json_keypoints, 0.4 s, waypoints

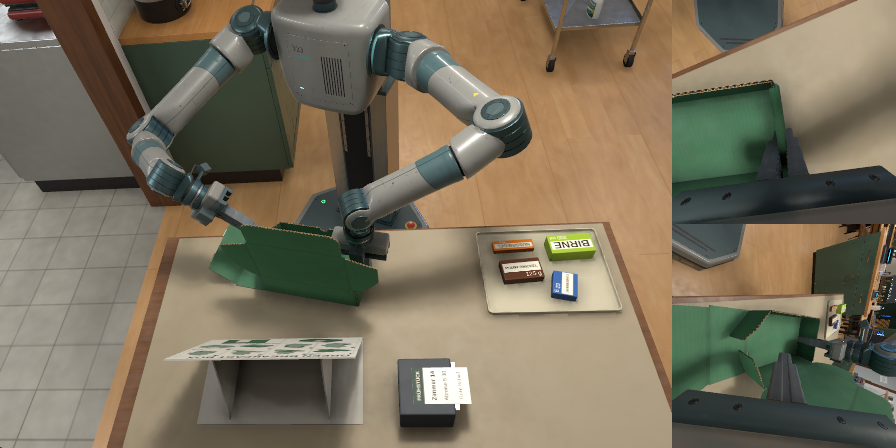R 616 56 138, -13 75 -64, -8 64 77, 0. L 579 304 25, 1 0 -100, -18 98 0, 9. Base. Camera 1229 645 1138, -54 -33 -77, -41 91 -10
{"right": {"points": [632.1, -34.7, 215.5, 617.0, 49.5, 130.7, 615.4, 62.3, 146.0]}, "left": {"points": [577.6, 303.8, 144.9, 576.6, 317.8, 24.9, 581.7, 289.6, 25.0]}, "base": [0.0, 0.0, 0.000]}

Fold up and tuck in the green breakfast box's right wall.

{"right": {"points": [629.6, -46.7, 212.1, 607.8, 37.3, 128.7, 610.1, 50.4, 143.6]}, "left": {"points": [578.5, 305.0, 139.1, 576.9, 314.7, 19.1, 580.6, 295.1, 19.1]}, "base": [0.0, 0.2, 0.000]}
